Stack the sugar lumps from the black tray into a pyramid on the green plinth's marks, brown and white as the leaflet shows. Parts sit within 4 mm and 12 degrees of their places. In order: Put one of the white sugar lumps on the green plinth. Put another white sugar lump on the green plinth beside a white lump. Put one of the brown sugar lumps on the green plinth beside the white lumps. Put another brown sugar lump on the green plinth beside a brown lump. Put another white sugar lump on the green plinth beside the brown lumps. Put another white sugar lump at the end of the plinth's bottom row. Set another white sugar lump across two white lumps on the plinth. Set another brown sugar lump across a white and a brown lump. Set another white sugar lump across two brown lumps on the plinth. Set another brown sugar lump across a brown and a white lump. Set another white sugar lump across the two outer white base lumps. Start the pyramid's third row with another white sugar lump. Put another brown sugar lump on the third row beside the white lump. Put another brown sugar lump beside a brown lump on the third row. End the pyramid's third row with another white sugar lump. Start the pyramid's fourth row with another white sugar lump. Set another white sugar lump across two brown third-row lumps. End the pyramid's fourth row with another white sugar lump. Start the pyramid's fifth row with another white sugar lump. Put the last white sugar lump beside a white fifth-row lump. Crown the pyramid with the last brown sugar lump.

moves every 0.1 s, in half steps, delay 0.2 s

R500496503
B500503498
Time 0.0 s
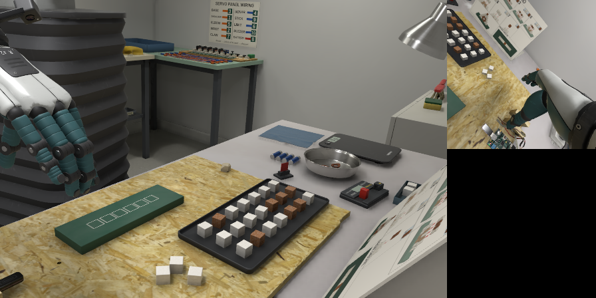C520 R451546350500600500594500467096t515488623i521606624m504606625r487607622l472604602e355468373

B501509494
B501519489
B502529483
B503537477
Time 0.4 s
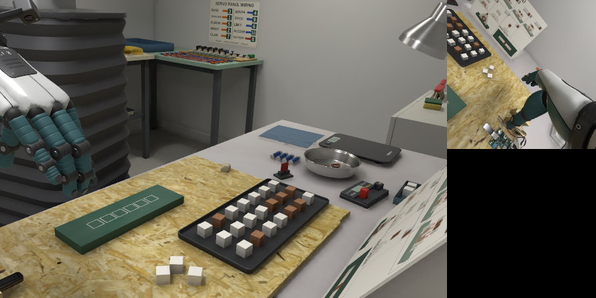C520 R450547351500600501594500465096t515488623i521606624m504606625r487607622l472604602e355467374

B503545472
B504554468
B505559465
B506565460
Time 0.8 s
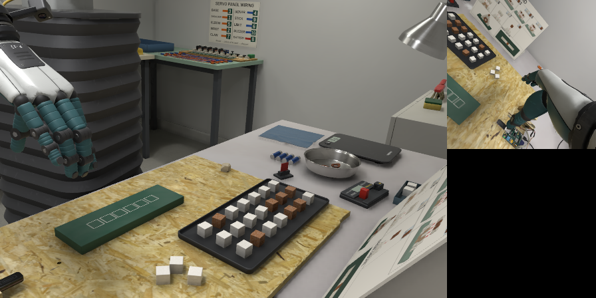C520 R447546364500600500591500459096t515488623i521606624m504606625r487607622l472604602e353467391

R503498503 B506567459
B507571457
B507570457
B506571456
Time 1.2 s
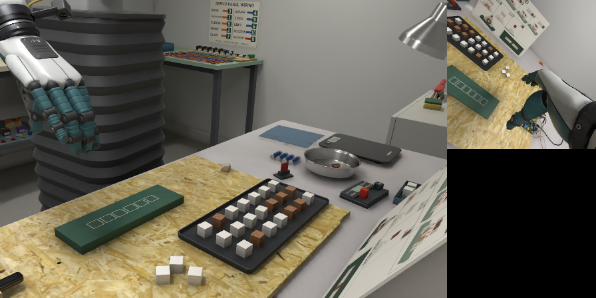C520 R444546384500600500586500449096t515488623i521606624m504606625r487607622l472604602e354467420

B506570457
B506567459
B505561463
B504556466
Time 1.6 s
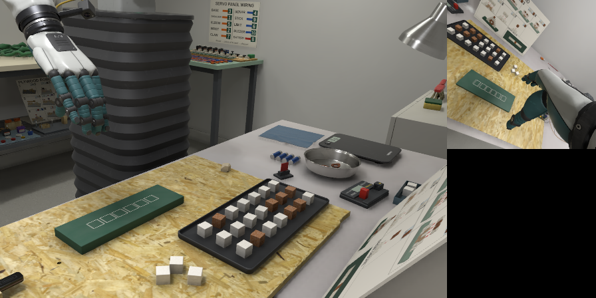C520 R443546405500600500579500438096t515488623i521606624m504606625r487607622l472604602e358467453

B504549470
B504541475
B503533480
B501523486
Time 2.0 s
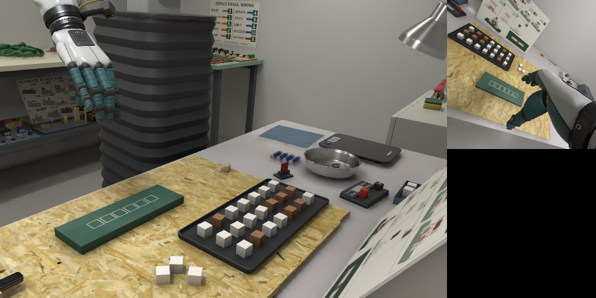C520 R444546422500600500572500431096t515488623i521606624m504606625r487607622l472604602e364467479

B500514491
hold
hold
hold
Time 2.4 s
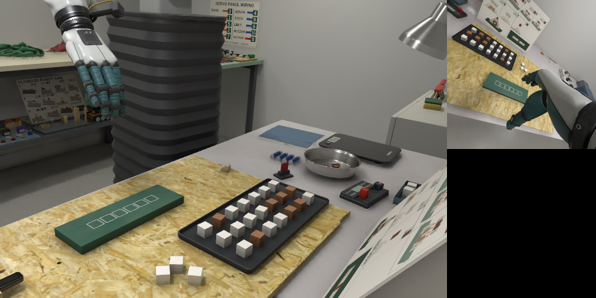C520 R445546428500600500570500428096t515488623i521606624m504606625r487607622l472604602e368467490

hold
hold
hold
hold
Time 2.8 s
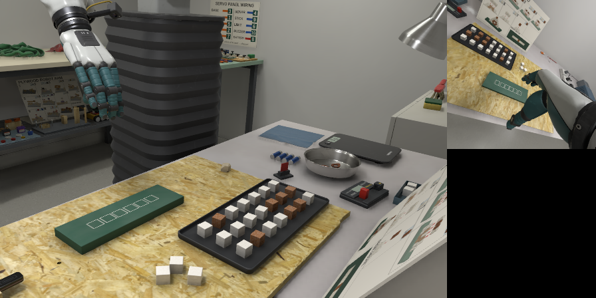C520 R444547427500600500570500428096t515488623i521606624m504606625r487607622l472604602e368467490

hold
hold
R502498501
Ri499500500m500490500r500497501
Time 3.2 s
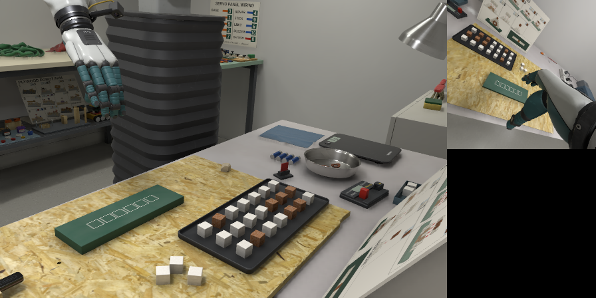C520 R445546428500600500570500428096t515488623i521606624m504606625r487607622l472604602e368467490

R503496503i497500500m500466493r500476499l501488505
Ri495500500m501445471r501442481l505457504
Ri495500500m502450457r502439455l507437481
Rm502471460r503460449l506449455
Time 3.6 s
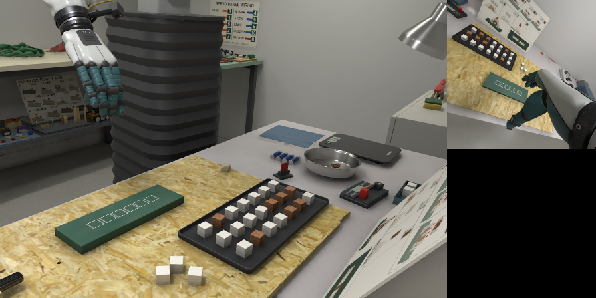C520 R445546428500600500570500428092t515488623i519606624m504584623r487592622l472598605e368468491

Rm501491479l502476457
Rm501497492r501499487l500498476
Rm500499495l501500494
Rr500500496l501500496
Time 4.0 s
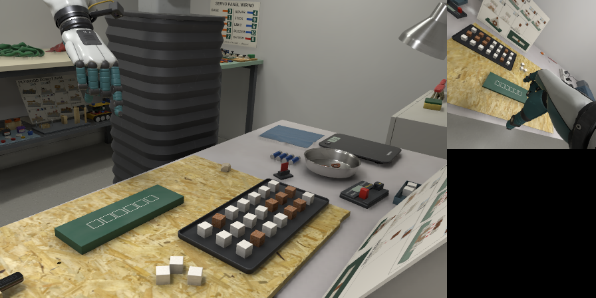C520 R445546428500600500570500428072t515488623i515605624m506544579r490540571l478538565e368468491

hold
Rr500500498
Rr500500499
hold
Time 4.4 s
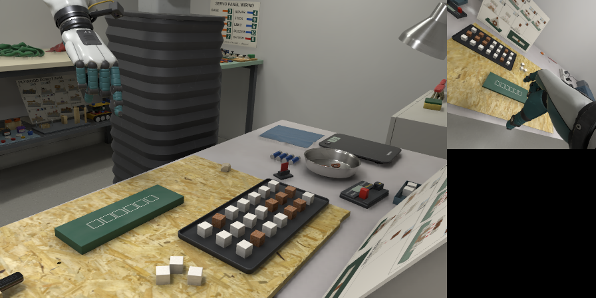C520 R445546428500600500570500428072t515488623i515605624m506543575r490540566l479539560e368468491

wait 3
Re500494497
R502504501e501500496
R502518501e501510496
R502534501e504520493
R502548501e502536494
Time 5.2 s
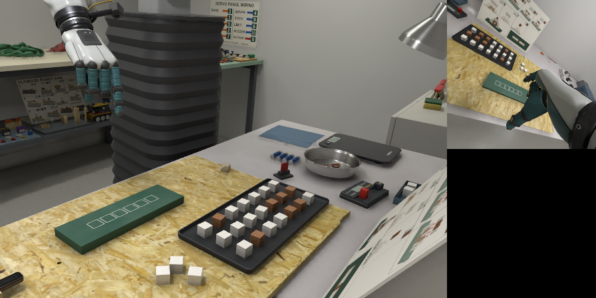C520 R445547428500600500570500428072t515488623i515605624m506543575r490540566l479539560e368467490

R504560501e498612524
R504564501502500501500e500630531
R505556504e503590515
R500550503500500503500e503550500
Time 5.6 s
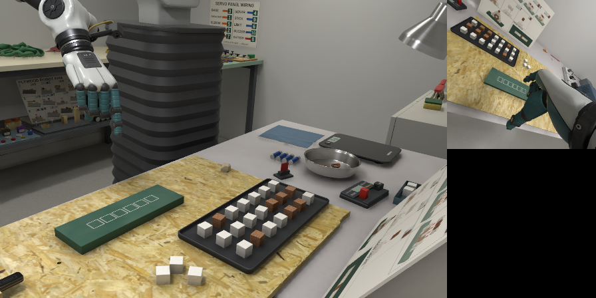C520 R445558428500600501570500428072t515488623i515605624m506543575r490540566l479539560e368479492

R500548503500500503500e503542497
R500552503503500503500e503548497
R500554503e504550498
R499554504503500503500e504544495
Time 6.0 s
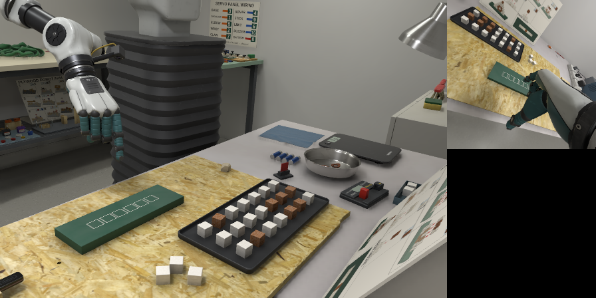C520 R444570428499600502570502428072t515488623i515605624m506543575r490540566l479539560e368494494

R499554504e504550498
R499550504502500504500e504546498
R499552504e504546498
R499548504503500503500e503526487
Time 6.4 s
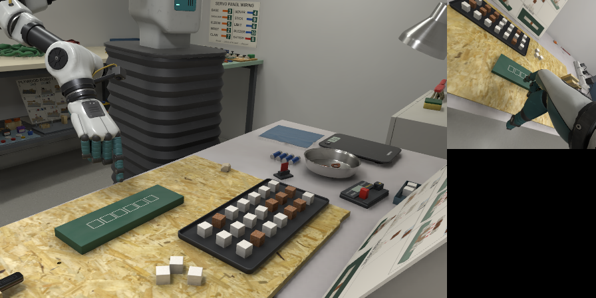C520 R444581429497600504570504428072t515488623i515605624m506543575r490540566l479539560e369504493

R499538504e513444446
R500520503e513432449
hold
hold
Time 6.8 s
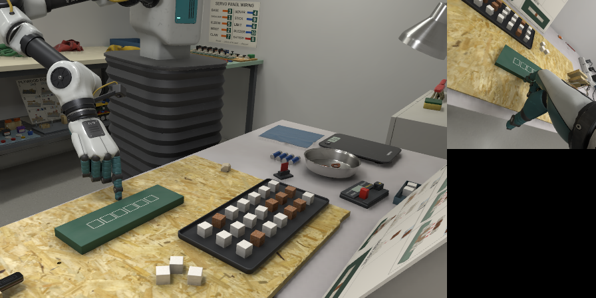C520 R443590429495600505569507428072t515488623i515605624m506543575r490540566l479539560e370507490

hold
Ri500502499
Ri500501500
hold
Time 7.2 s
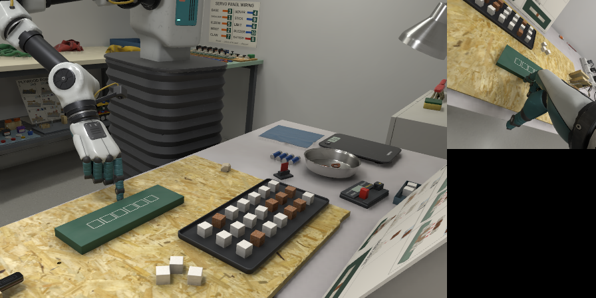C520 R444591429496600505570507428071t515488623i515605624m506543575r490540566l479539560e371502486

hold
hold
R500496503t500506502i500494502
R502496504t500512502i500489502e497506503
Rt500511501i500489501e497508503
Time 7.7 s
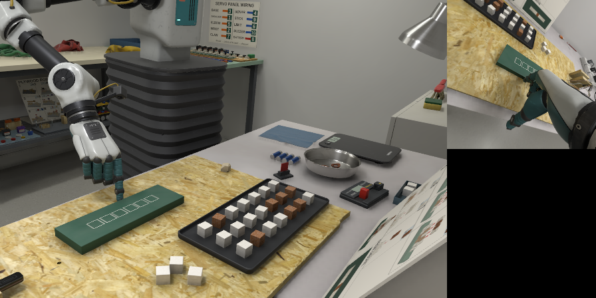C520 R443591429496600505570507428071t515488623i515605624m506543575r490540566l479539560e371502486

Rt500511500i500489500
Rt500509499i500490499
Rt500510500i500488500
Rt500512500i500488500
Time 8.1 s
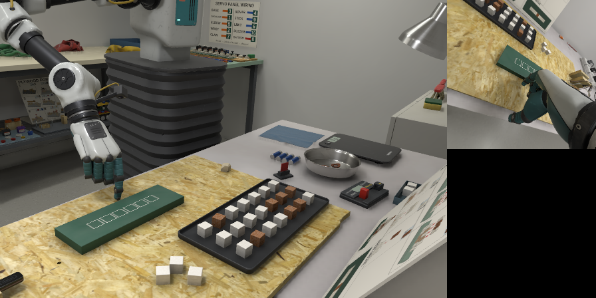C520 R444591429496600505570507428051t515502625i515591625m506543575r490540566l479539560e371503487

Rt500512500i500487500
Rt500510500i500488500
Rt500509500i500490500
Rt500509500i500495500
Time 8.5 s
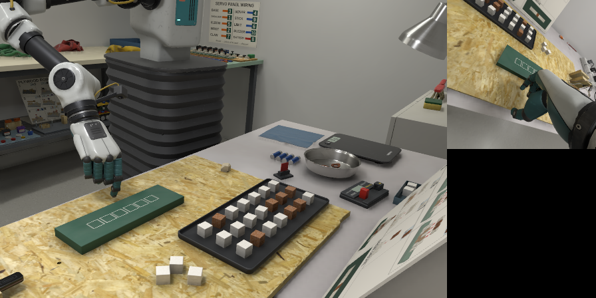C520 R444591429496600505570507428029t515515625i515576625m506543575r490540566l479539560e371503487

Rt500499500m500501499
Rt500509498i501488497m500501498r500501498l500501498
R502496501t500503500i500498500m500501500r500501500l500500499
R504492495499500502500t501511498i501491498m500500499r500500499l500500499e497530513
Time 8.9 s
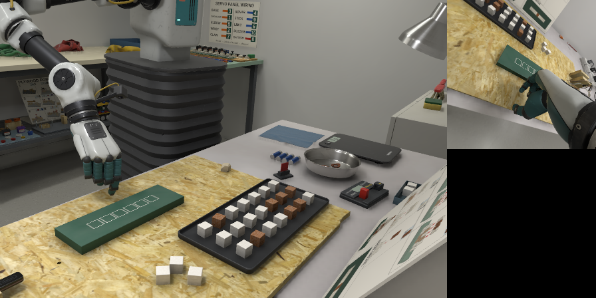C520 R444591429496600505570507428020t515522625i515569625m506543574r490540566l479539560e371503487

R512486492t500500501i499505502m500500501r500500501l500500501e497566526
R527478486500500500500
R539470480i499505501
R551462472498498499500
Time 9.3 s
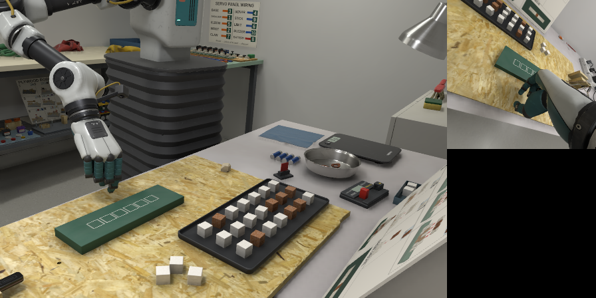C520 R445589428495600505569507428010t516529624i516564625m506544574r490540566l479539559e371509489

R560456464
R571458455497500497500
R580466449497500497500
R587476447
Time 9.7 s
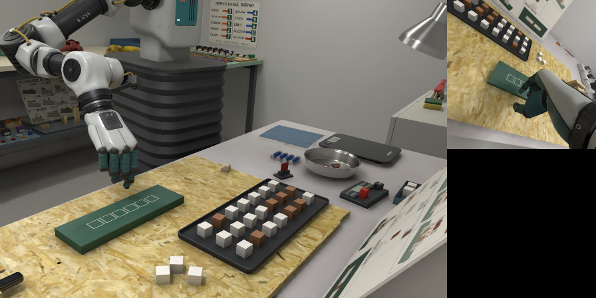C520 R455582422496600504570506429014t515526625i515567625m506544574r490540566l479539560e380531493

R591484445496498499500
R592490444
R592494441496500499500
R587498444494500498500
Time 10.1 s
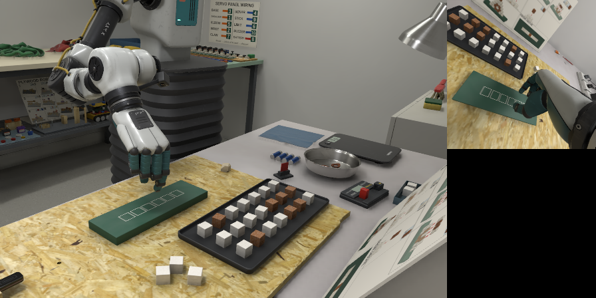C520 R473578410498600503571504430014t515526625i515567625m506544574r490540566l479539560e409549490

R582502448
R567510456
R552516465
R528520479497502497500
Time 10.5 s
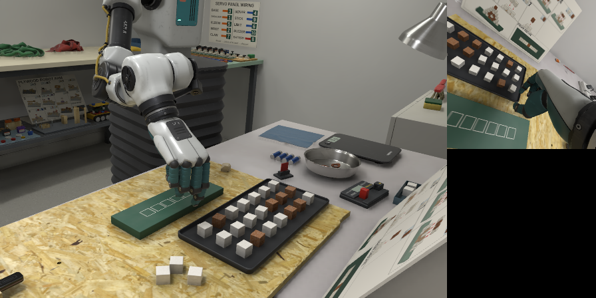C520 R491579399499600502572502430014t515526625i515567625m506544574r490540566l479539560e436548485

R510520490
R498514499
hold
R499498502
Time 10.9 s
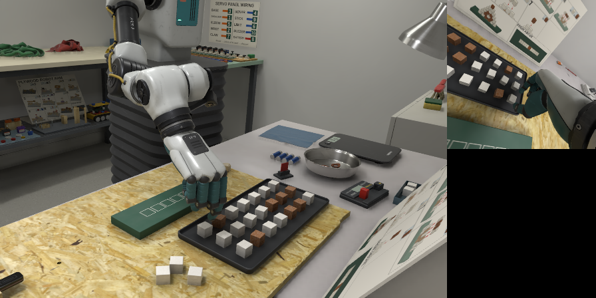C520 R497583395500600501571501430014t515526625i515567625m506544574r490540566l479539560e446544483

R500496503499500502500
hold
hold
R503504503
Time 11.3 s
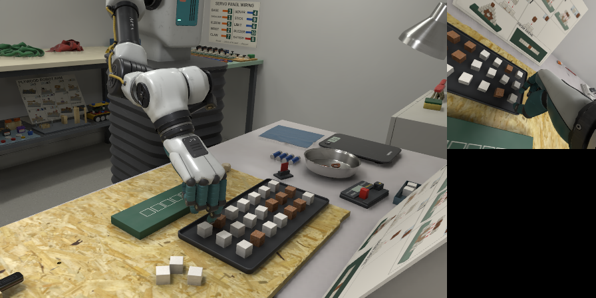C520 R497584395500600500571501430014t515526625i515567625m506544574r490540566l479539560e446545483

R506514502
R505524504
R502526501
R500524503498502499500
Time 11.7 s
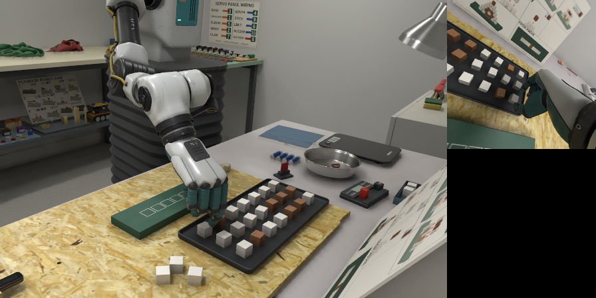C520 R497586395499600500571501430014t515526625i515567625m506544574r490540566l479539560e447545483

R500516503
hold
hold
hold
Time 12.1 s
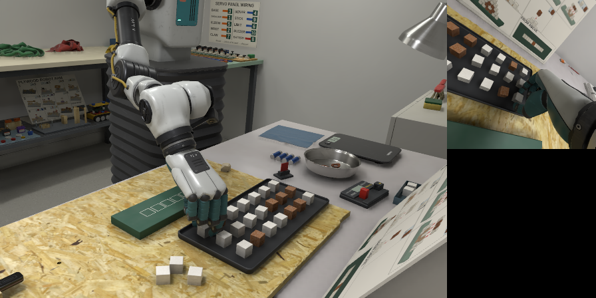C520 R498591395500600500571500429014t515526625i515567625m506544574r490540566l479539560e448545484

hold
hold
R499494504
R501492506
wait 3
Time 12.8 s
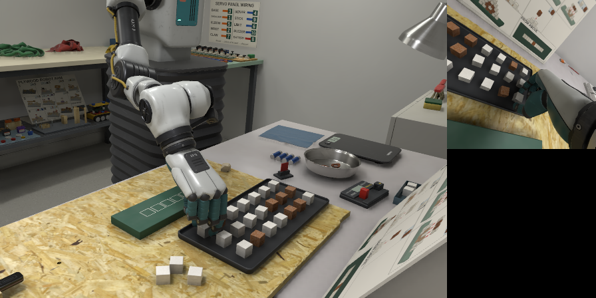C520 R498590395500600500571500429014t515526625i515567625m506544574r490540566l479539560e447546485

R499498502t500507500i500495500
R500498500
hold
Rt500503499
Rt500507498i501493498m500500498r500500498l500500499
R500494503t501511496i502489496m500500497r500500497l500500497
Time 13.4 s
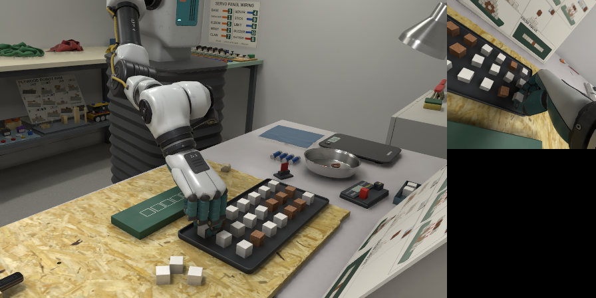C520 R498591395500600500571500429008t515531625i515564626m506544574r490540566l479539560e448545484

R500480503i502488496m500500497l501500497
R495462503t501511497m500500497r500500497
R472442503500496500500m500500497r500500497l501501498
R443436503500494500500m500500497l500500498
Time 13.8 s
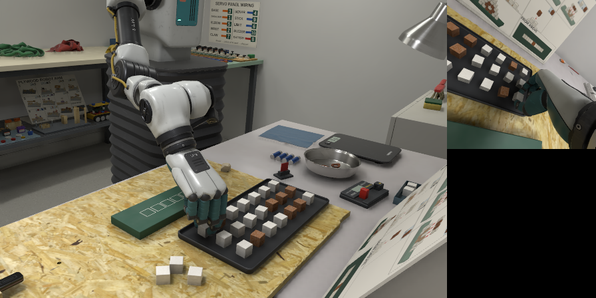C520 R498590395500600500571500429006t515532624i516562625m506544572r490540564l479539557e448545484

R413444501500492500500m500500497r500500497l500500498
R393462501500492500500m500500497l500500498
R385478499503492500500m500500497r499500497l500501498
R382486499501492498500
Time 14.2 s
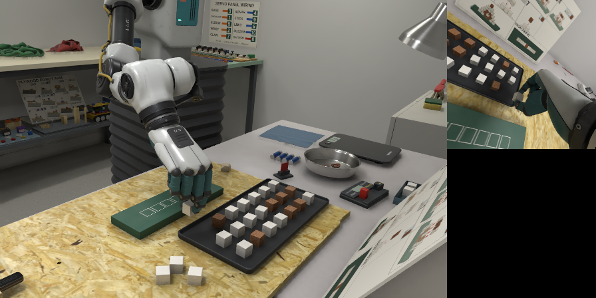C520 R488579395500600499573500432006t515532624i516562625m506544568r491540561l479540555e437545482

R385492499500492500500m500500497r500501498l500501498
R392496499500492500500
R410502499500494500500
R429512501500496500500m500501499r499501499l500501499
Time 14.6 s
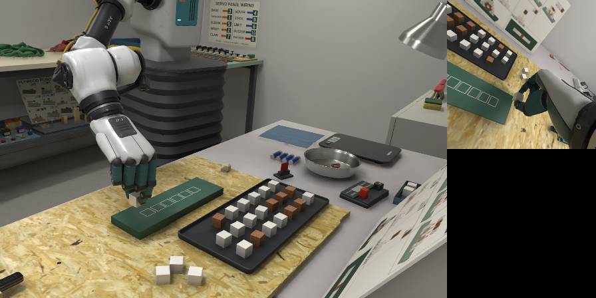C520 R465577395500600500577500436006t515532624i516562625m507544565r490540558l478541553e413541481

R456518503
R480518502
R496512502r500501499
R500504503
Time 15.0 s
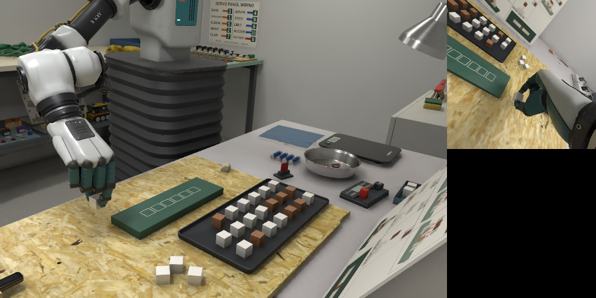C520 R450579394500600500579500438006t515532624i516562625m507545563r490542557l478542551e399535482

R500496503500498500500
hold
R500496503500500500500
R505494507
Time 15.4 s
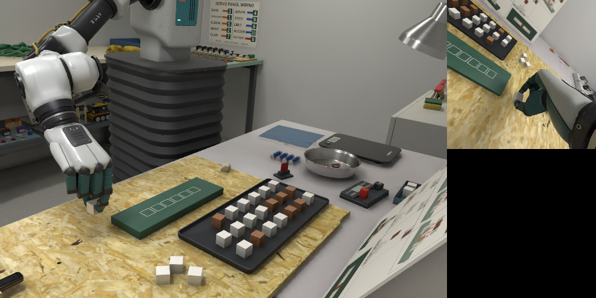C520 R449581394500600500579500439006t515532624i516562625m507545563r490542556l478542551e399536482

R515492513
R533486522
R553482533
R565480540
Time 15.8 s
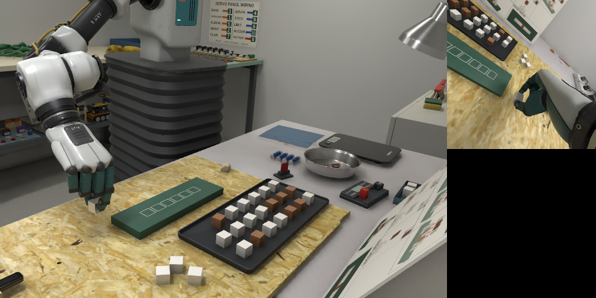C520 R450581395500600500579500439006t515532624i516562625m507545563r490542556l478542551e399536482

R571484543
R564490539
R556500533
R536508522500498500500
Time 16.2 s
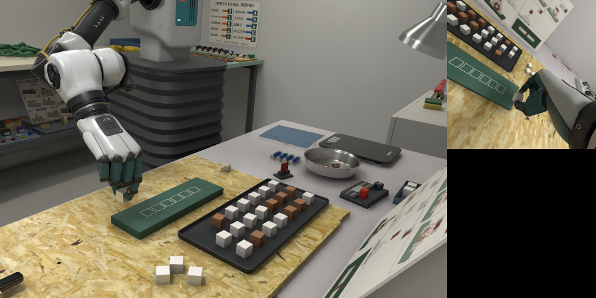C520 R462578402500600500579500439006t515532624i516562625m507545563r490542556l478542551e403541484

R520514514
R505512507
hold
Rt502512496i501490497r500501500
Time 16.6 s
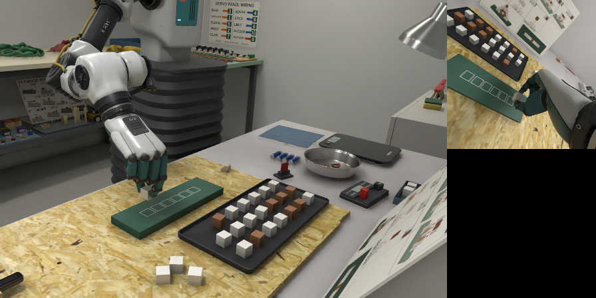C520 R470580406500600500579500439006t515532624i516562625m507545563r490542556l478542551e409546487

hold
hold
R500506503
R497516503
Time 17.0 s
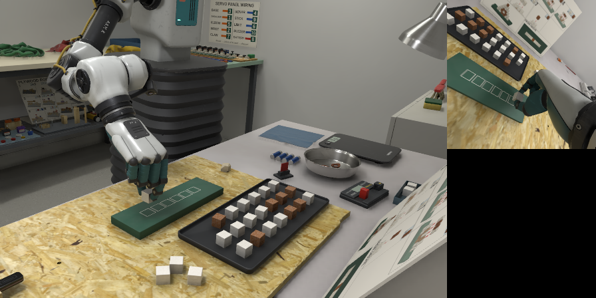C520 R470581406500600500579500439006t516533624i515562625m507545563r490543556l478542551e409547487

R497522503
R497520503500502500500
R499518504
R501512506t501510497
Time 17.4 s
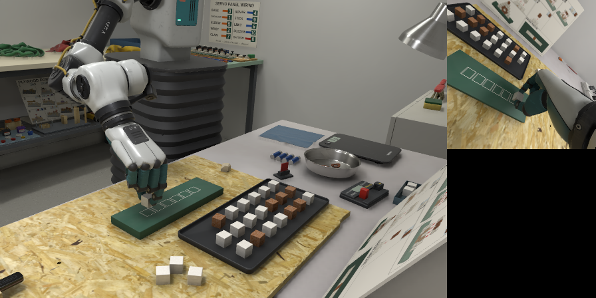C520 R470584406500600500579500439006t516533624i515563625m507545563r490543556l478542551e410547488

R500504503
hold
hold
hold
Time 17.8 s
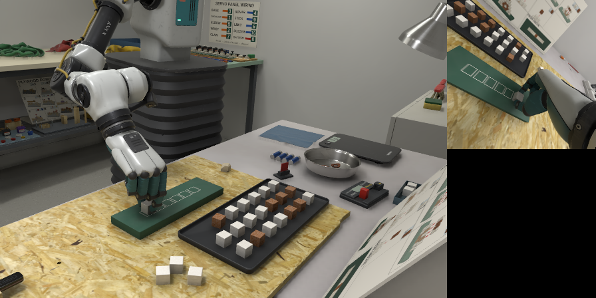C520 R470588407500600500579500439006t516533624i515562625m507545563r490543556l478542551e410549489

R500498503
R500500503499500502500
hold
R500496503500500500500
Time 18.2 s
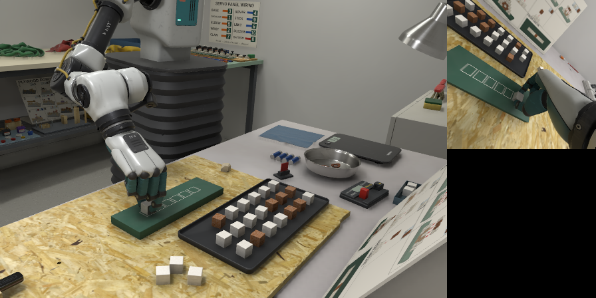C520 R470588407500600500579500439006t516533624i515562625m507545563r490543556l478542551e410549489

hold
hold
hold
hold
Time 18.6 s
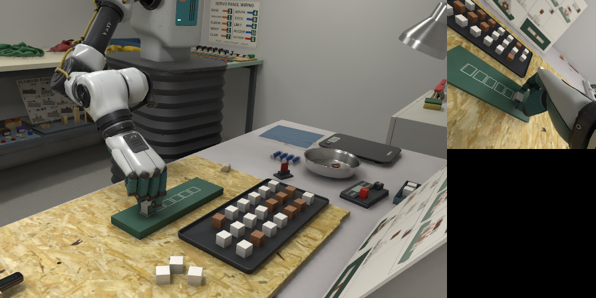C520 R470588407500600500579500439006t516533624i515562625m507545563r490543556l478542551e410549489

hold
R500494503t500506498i501493498
Rt500501500i500499500
Rt500498500i500502500
Rt500497500i500504500
R500492503t500497500
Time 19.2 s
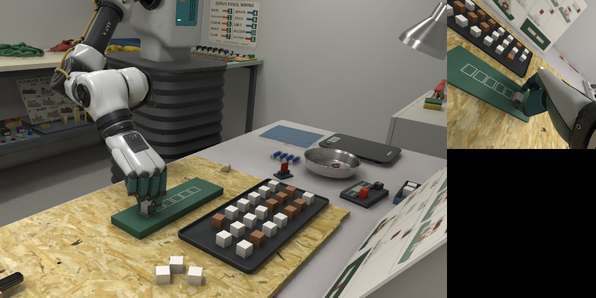C520 R470587407500600500579500439007t516532624i515563625m507545563r490543556l478542551e410549489

R500488503
R500478503t500497500m500499504r500500503l500500502
R504466501m500498507r500497506l501498505
R525454505500498500500i500501500m500498507r500499504l500499503
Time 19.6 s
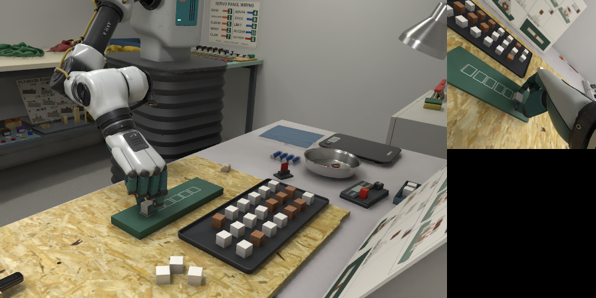C520 R470587407500600500579500438012t516529624i515566625m507545563r490543556l478542551e410548489

R548450508m500498504r500498506l501498505
R577462514t500499500m500499503r500499505l500500503
R594478515m500500502l500500502
R603494517499498502500m500500502l500500502
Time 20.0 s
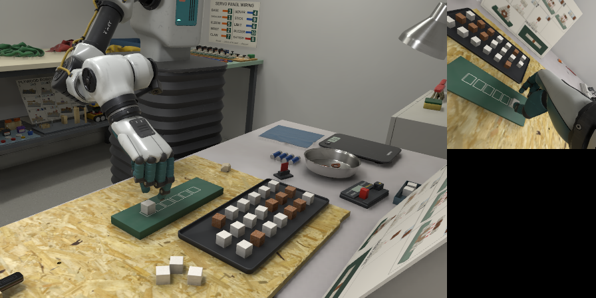C520 R474579407500600500579500439013t515527624i515567625m507543570r490541561l478540555e414548487

R603500517m500501502
R595508516
R587512514500498500500
R571518511m499501501l501499501
